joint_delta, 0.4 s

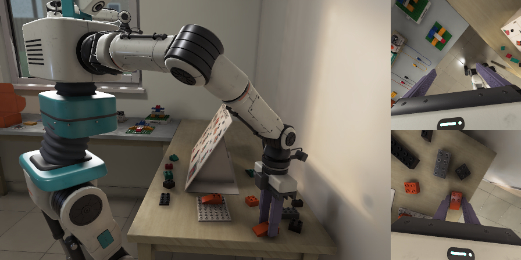R joints 73 94 -110 84 -85 53 -159, 281 -619 19, 0 0 -100, -53 -85 0, 37. L joints -26 133 36 95 127 -89 27, 436 339 396, 0 0 -100, 0 -100 0, 128. Torso joints 387. Base. Camera -270 -864 445, 69 67 -27, 70 -72 3

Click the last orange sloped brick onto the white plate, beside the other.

R504509509511493512507463 L500499500500500500500500 B500500500
